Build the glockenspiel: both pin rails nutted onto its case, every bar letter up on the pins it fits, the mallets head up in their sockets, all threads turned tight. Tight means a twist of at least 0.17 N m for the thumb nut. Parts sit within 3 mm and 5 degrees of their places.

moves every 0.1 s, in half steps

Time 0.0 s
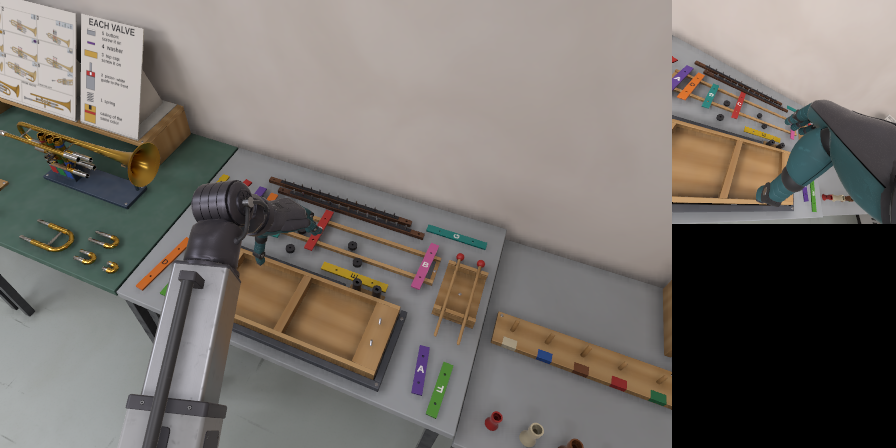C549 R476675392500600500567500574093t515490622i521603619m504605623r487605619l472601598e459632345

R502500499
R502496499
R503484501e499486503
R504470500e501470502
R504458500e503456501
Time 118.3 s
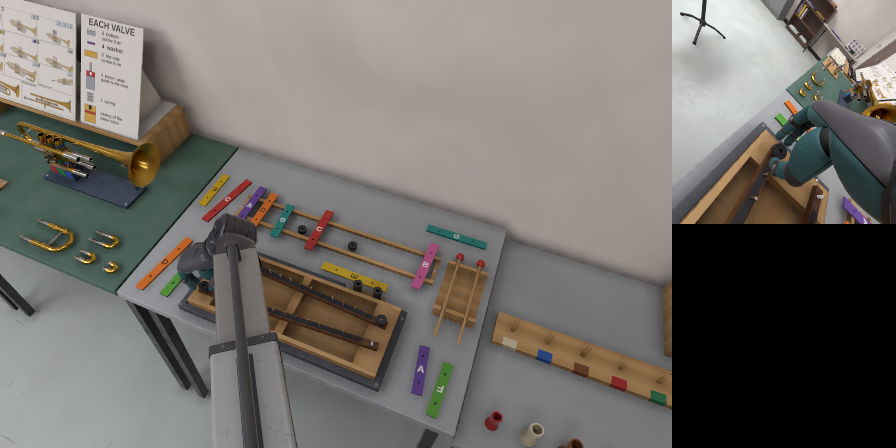C549 R424729402501600501401501512027t515526622i524569623m506568623r491532579l482532570e458673376

R503500501497378504500
R504504503496378502500
R504508503496384500500
R504508503496418500500
hold
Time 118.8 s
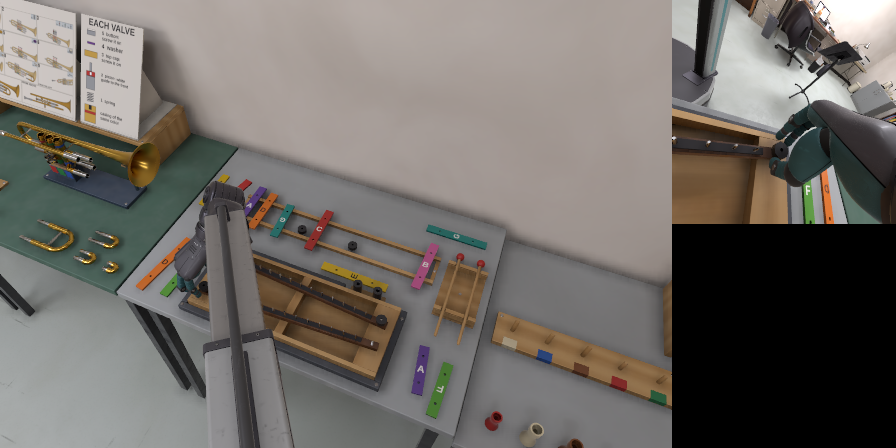C549 R424731403500600501429500429027t515526622i524569623m506568623r491532579l482532570e449676400

R504498500498492501500
hold
hold
Rt500501500i500501500
Rt500504500i500498500m500496500
Rt500505500
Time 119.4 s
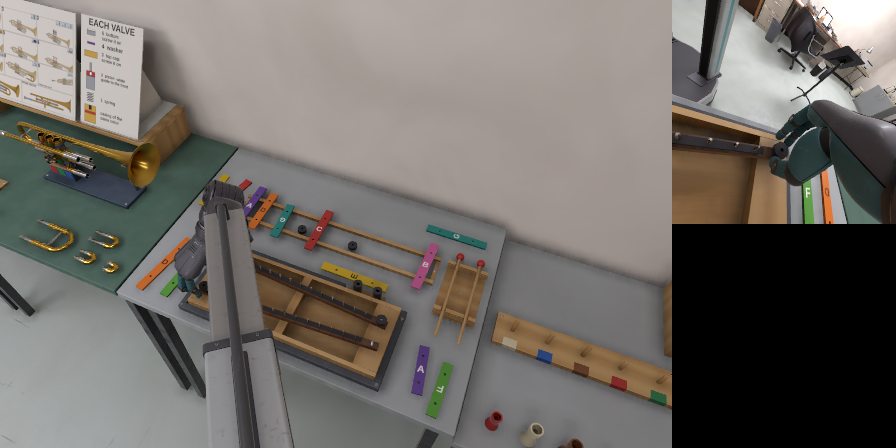C549 R424731403500600500430500429024t515528622i524568623m506566623r491532579l482532570e448676401

Rm500495500
Rt500499500i500497500
Rm501500500
Ri500497501
Rt500504499i499501500m500498499
Rt501509498i499499500m500495499r500499497l501500499
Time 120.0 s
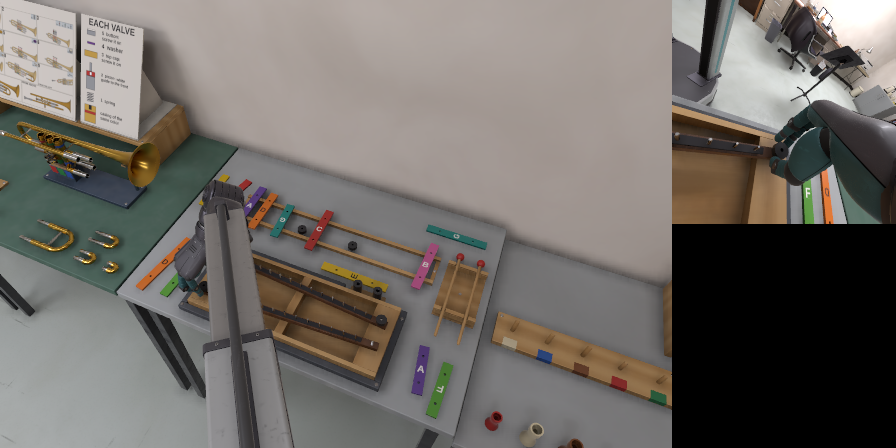C549 R424731403500600500430500429021t515528622i524564623m507565623r491532579l482532570e448676401

Rt501510497i499498499m499494498r500499496l501499496
R502500499500502500500t501510497i500497499m500494498r500499496l502499496
R502500499500536500500i500498499m500493498r500499496l502499496
R501500497500580500500t501511497i500497499m500493498r500499496l501499496
R501498497500608500500t501513496i499496499m499492497r500499496l501499496
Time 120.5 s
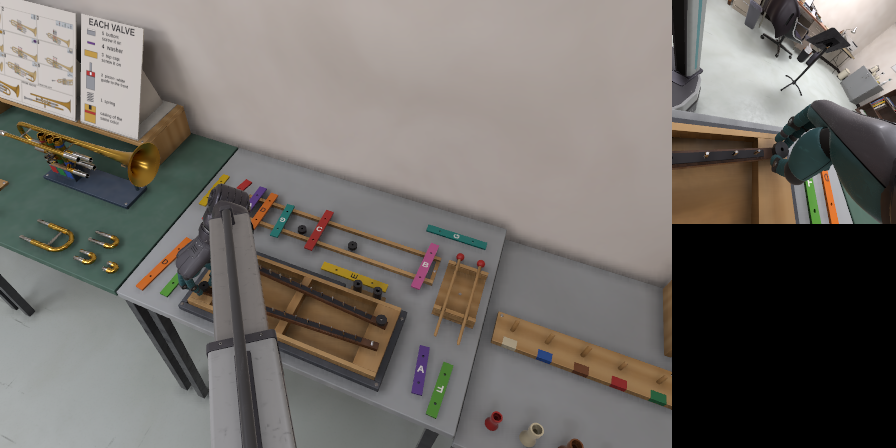C549 R424731403500600500419500441018t515530621i523563622m507563623r492530574l484531565e453676396

R501498497500614500500t502516495i499496499m499491496r500499496l501499496
R501498497503612501500t503518494i499496499m499490496r500499496
R501498497503614501500t503519493i499495499m500489496r500499496l500500498
R501498497503614501500t503519493i499494499r500499496
R501498497503614501500r500499496l500501499
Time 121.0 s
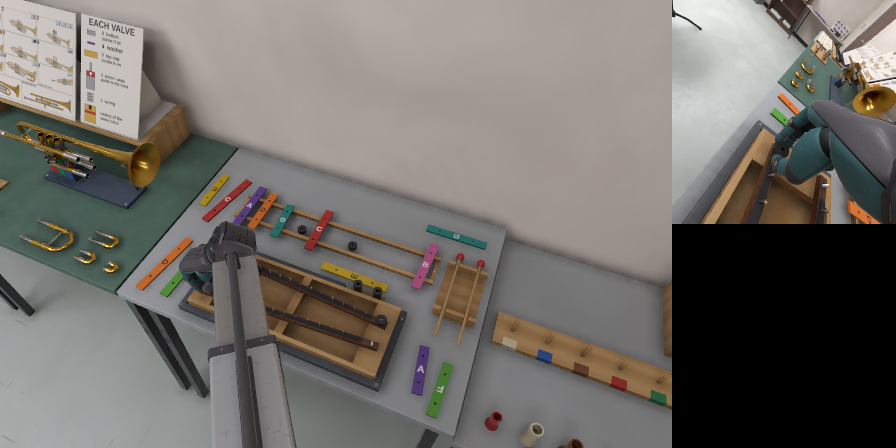C549 R424731403501600499407501538016t514531621i523563622m506563623r492529569l484530559e457675370

R499498498504608500500r500500496l500501499
R499498498504600498500t503516494m499489495l500501499
R499498498502596499500t503515495i499494498r500500497l500501499
R499498498502594499500t503514495r500500497
R500498500502594499500
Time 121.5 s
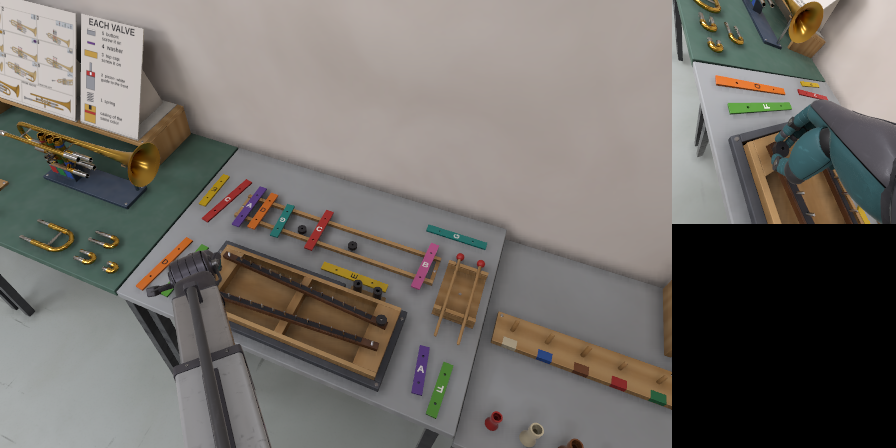C549 R424731402500600499482501598016t515533621i523564622m505564623r492528565l483531556e443674354

R500498500504602498500t503515495i499492498m500487495
R498498501504610498500t502516494m500486495
R499496503502614499500i499491498
R501496502501614497500
R501498502501614497500
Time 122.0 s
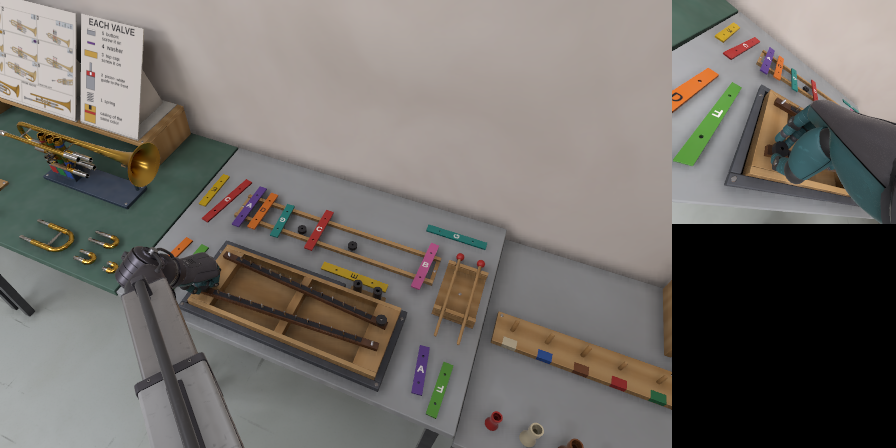C549 R424731403500600500571500571016t516532621i523563622m506563623r492528564l483531556e420675360

R501498502499614498500
R501498502500614500500t501514495i499493498m500488495
R503498501499614498500
R503498501499614498500t500513495i499494498m500489495
R503496501498606501500
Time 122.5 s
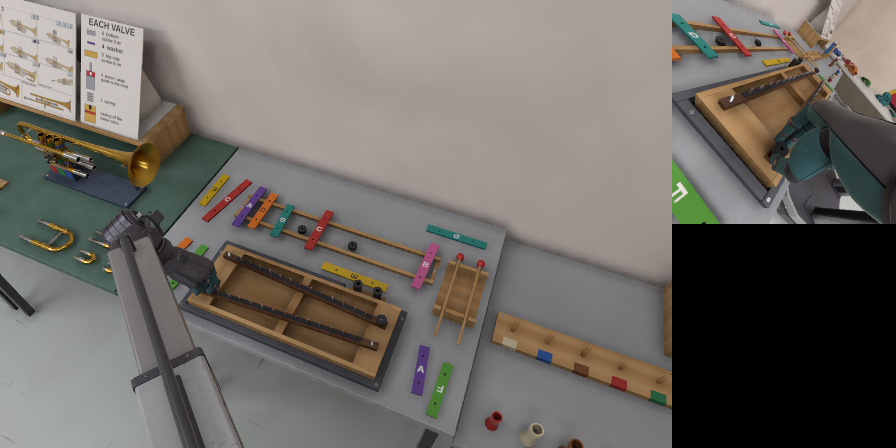C549 R424731403500600501599500487016t516532622i524563622m506563623r492528564l483531556e409676384

R503496501498568501500t500515495
R502496499498528501500t501517494i499493499m500488495
hold
hold
Rt501513495i499495498m499491496
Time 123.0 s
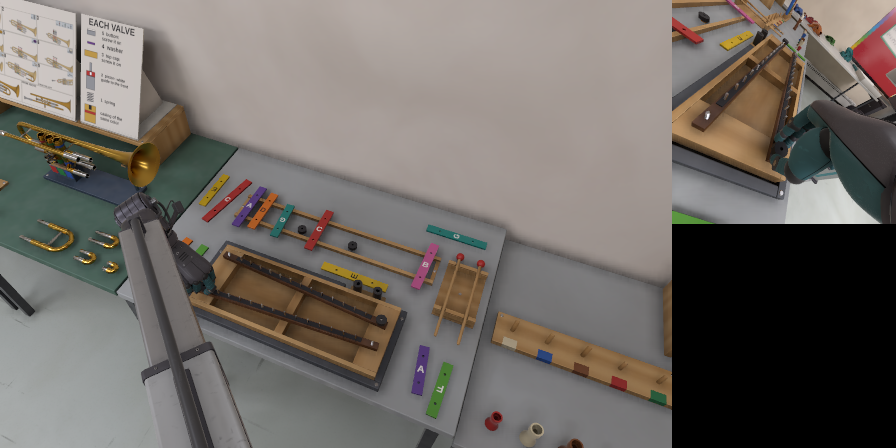C549 R424731403500600500586500449016t515531622i524563623m507563623r492528564l483531556e411676392

R500498500500496500500t500505499i499498500m499497499r500500499
R500494500500484500500t500499500i500501500m500501500r500500499
R502490499500466500500r499500500
R502488499501432502500t500499500i500500499r499500500
R500490500501398502500t500499500i500501500m500500499r500500499
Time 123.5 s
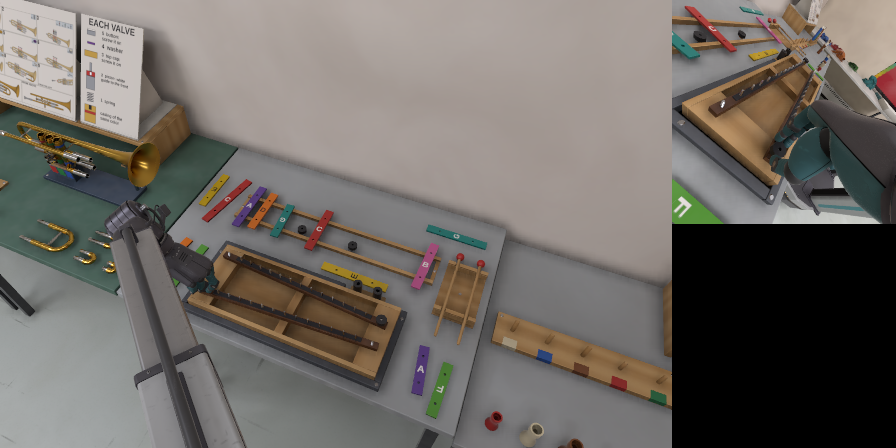C549 R424730403499600500596500473020t516530622i524565623m507566624r492528565l483531556e409675386

R500492500500382500500t500497499i500503499m500502499r501500500
R500496500502378499500t500497500i500504499m500503500
R502498499502380499500i500502499
R503498496503380501500i500499500r500500501l500500501
R503498496501378502500i500499500m500501500r499500504l500499505
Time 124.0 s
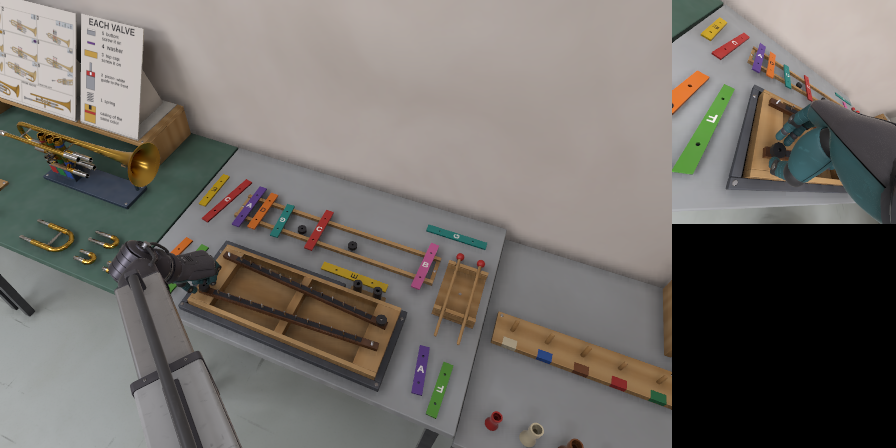C549 R423729403500600499570501571026t516527622i524568622m507568623r493528565l483531557e420673360

R503500496501380502500t499500500r499502509l499500509
R504500498501388502500i500501500l500499508
R504498500502396504500r500501505l500501507
R504496500502402504500r500501503l500502505
R504496500502404504500r500501503l500502504
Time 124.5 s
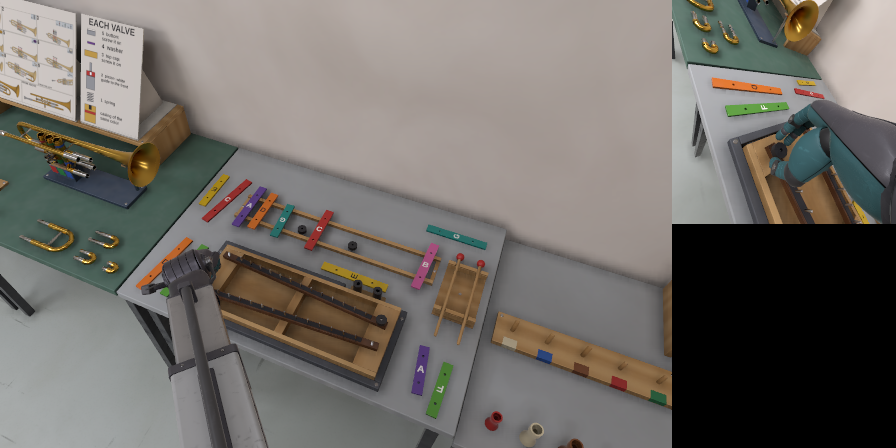C549 R423729402501600499478501598027t515527622i524568623m507569623r492530575l482531567e443673354

R505498502502406504500
R505498502500400504500
R504498503499396503500l500500502
R504498503499388503500
R504498503497382504500
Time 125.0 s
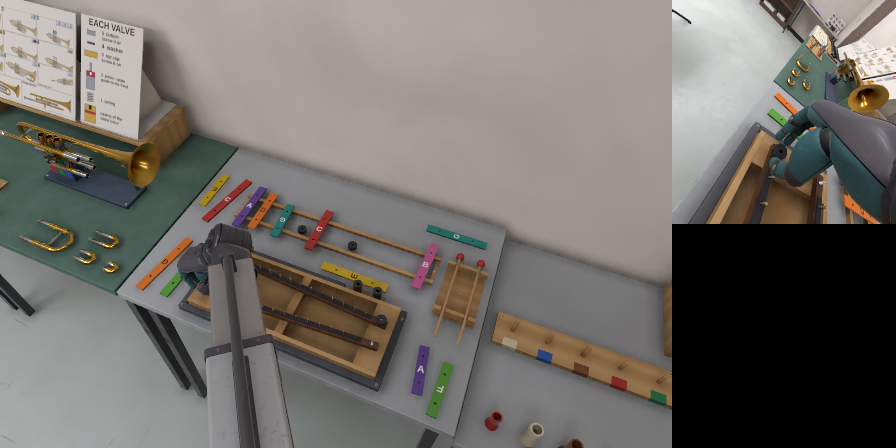C549 R424729402502600501405501532027t515527622i524568623m507569623r492531578l482532570e457673370

R504498503497380504500
R504500503497380504500
R504506503496380502500
R504510503496382500500
R504508503496418500500
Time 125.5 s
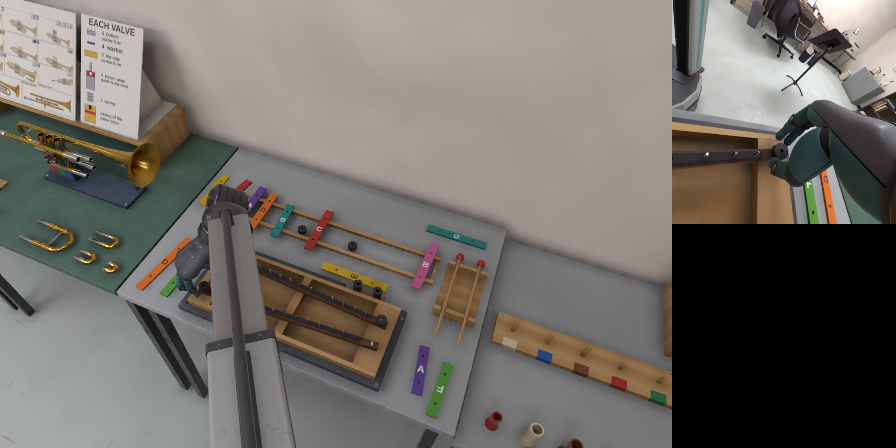C549 R424731402500600501425501434027t515527622i524568623m507569623r492531578l482532570e451675397

hold
hold
hold
R503500501500500500500i500502500m500498499
Rt500504500i500498500m500495499
Rm500495500
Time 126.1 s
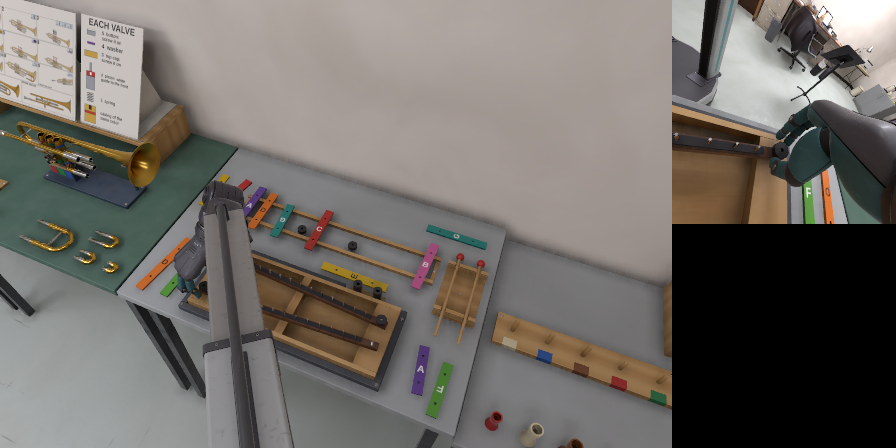C549 R424731403500600500430500429025t515527622i524569623m507567622r492531578l482532570e448676401

Rt500504500m500496500
Rt500499500i500498500
Ri500498501m499500500
hold
Rt500503500i499500500m500499500
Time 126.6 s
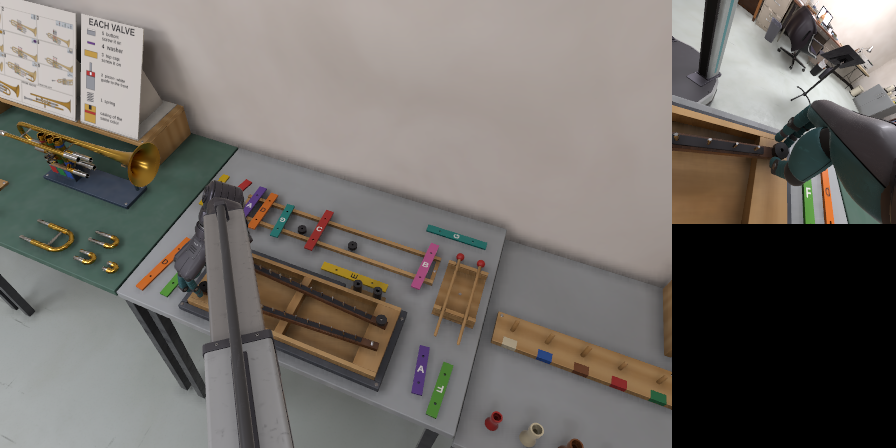C549 R424731403500600500430500429022t515527622i524565623m506565623r492531578l482532570e448676401

Rt501511497i499497499m500495498r500500498l501500499
Rt502518494i499493498m500491497r500499496l501499496
R502498499500502500500t502520492i499492497m500490496l502499496
R502498499500536500500t502519493r500499496l502499496
R501498497500580500500m499490496r500499496l502500496
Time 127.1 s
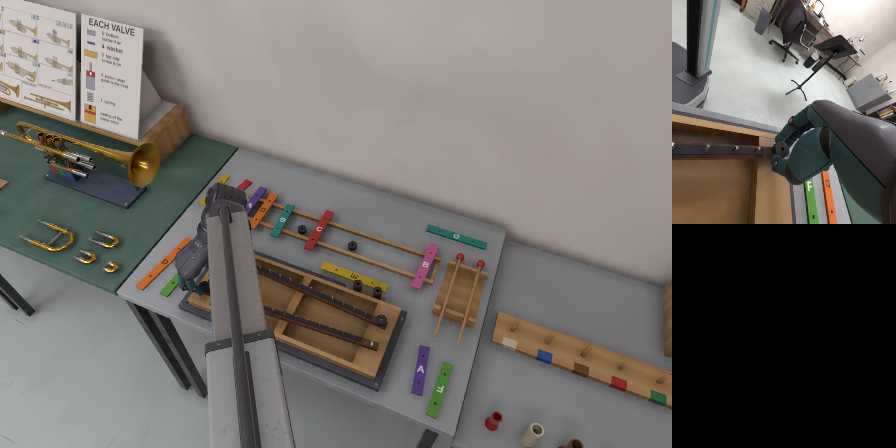C549 R424731403500600500418500442017t515531621i523562622m507563622r492530574l483531565e450676400

R501496497501606502500i499494499r500499496l501499496
R501496497501612502500r500499496l501499496
R501498497503612501500r500499496l500500497
R501498497503614501500r500499496
R501496497503614501500r500499496l500500498
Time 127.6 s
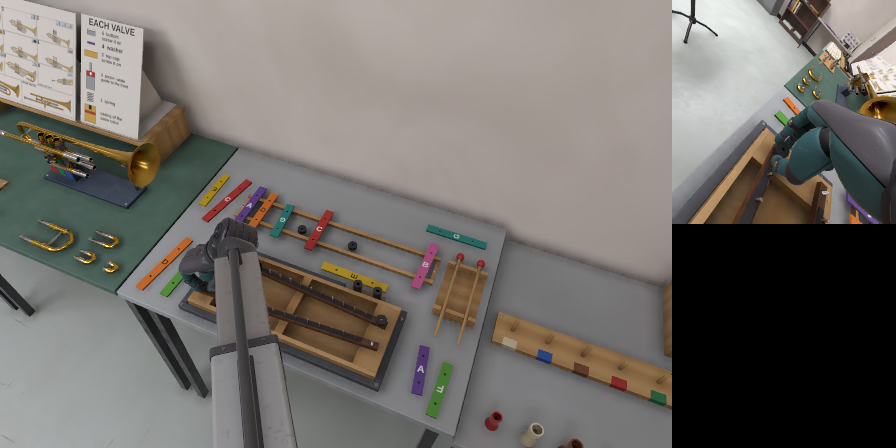C549 R424731402501600500407501538016t514531621i523562622m505563623r492529569l483530560e458675375

R499496498503614501500r500499496l500500498
R499496498503606501500
R499496498502600499500
R499498498502596499500t504517494i499493498m500488495r500501498l501501499
R499496498504594498500
